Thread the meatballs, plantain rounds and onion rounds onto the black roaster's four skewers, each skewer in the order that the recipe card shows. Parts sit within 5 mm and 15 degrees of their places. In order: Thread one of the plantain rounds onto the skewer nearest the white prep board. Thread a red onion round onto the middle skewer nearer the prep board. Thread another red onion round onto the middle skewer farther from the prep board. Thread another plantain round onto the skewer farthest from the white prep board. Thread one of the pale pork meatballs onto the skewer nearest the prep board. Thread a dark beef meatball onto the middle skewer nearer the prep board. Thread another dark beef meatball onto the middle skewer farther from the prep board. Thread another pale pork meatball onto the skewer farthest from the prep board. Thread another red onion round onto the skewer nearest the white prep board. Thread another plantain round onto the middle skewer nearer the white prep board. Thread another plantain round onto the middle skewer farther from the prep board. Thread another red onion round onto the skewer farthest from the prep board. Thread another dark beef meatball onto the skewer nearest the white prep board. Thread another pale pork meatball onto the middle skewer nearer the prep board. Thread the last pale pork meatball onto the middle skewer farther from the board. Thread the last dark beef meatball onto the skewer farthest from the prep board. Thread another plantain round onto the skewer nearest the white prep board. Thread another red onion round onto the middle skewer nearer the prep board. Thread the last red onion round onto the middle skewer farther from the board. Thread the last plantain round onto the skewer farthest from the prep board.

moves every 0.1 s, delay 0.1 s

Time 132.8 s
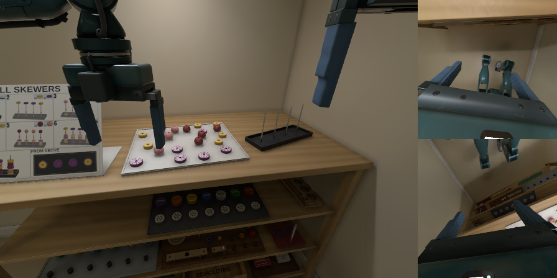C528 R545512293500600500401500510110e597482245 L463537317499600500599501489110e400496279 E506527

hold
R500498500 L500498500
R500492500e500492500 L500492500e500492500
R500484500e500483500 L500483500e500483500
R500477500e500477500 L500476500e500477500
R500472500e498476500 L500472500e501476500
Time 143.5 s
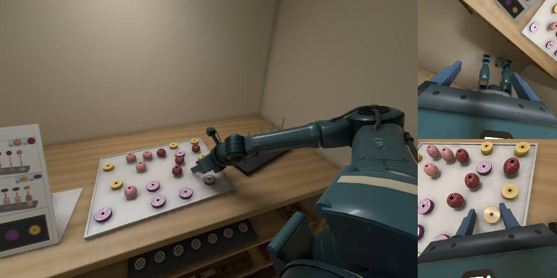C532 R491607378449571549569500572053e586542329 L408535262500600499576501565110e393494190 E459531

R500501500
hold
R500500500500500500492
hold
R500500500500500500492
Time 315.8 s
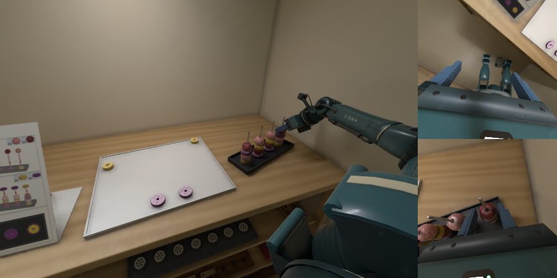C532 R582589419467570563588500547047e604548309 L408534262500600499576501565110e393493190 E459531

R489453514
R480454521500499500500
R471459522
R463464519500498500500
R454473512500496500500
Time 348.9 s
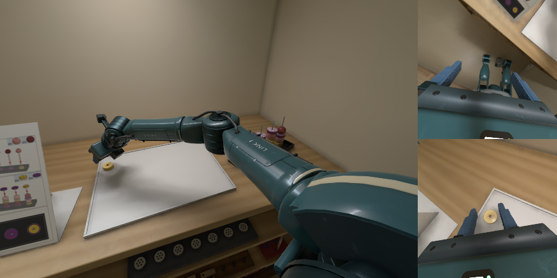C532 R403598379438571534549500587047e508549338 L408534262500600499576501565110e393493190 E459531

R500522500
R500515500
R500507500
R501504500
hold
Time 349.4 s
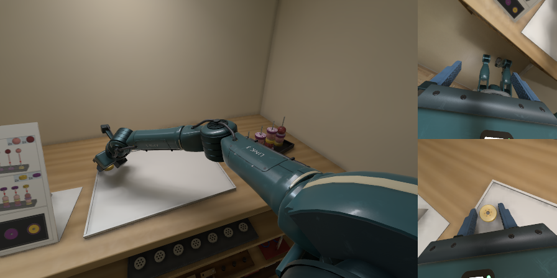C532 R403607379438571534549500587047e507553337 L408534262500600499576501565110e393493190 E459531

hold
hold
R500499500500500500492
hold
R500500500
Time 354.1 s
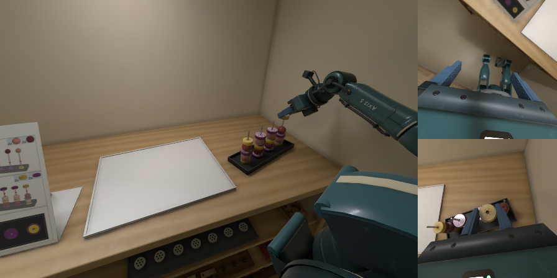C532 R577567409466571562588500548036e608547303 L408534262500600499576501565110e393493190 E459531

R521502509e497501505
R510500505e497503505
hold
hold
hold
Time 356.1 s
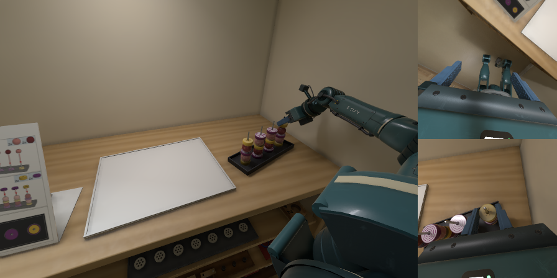C532 R581582420467571562588500547036e604546311 L408534262500600499576501565110e393493190 E459531

R500504500500500500511
hold
hold
R500500500
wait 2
R502495496
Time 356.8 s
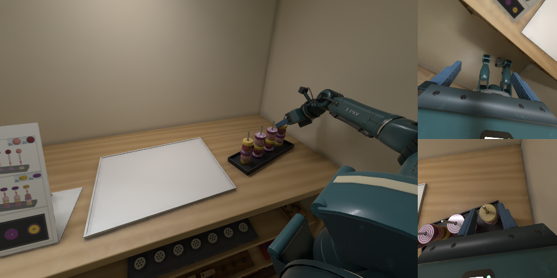C532 R581584420467571562588500547047e604546311 L408534262500600499576501565110e393493190 E459531

R505488490500500500540
R510478482500500500540
R513468475500500500540e512506480
R515460472500500500540e511507480
R515456473500500500540e508505485
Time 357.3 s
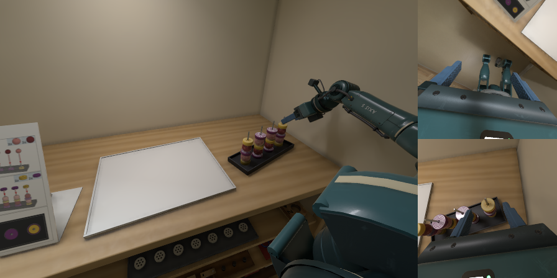C532 R585573412467571563588500547071e607547305 L408534262500600499576501565110e393493190 E459531

R513455477500500500534
R510457481
R507466488
R503478494
R501490498499500500500
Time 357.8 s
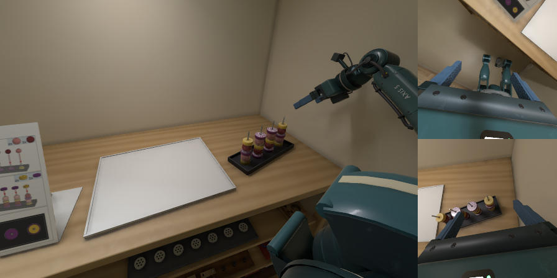C532 R591553402467570563588500547110e610548300 L408534262500600499576501565110e393493190 E459531

hold
hold
hold
hold
hold
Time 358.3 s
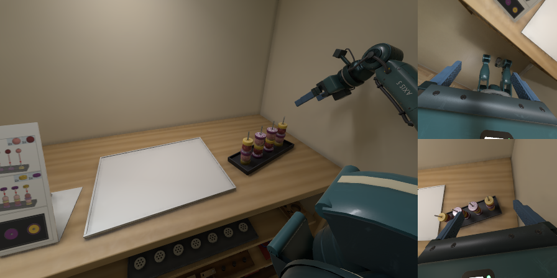C532 R591551401467571562588500547110e609547301 L408534262500600499576501565110e393493190 E459531

hold
hold
hold
hold
hold
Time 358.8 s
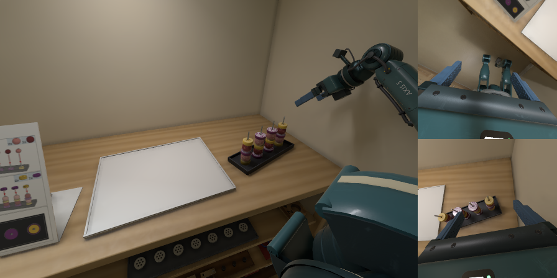C532 R591551401467571562588500547110e609547301 L408534262500600499576501565110e393493190 E459531

done
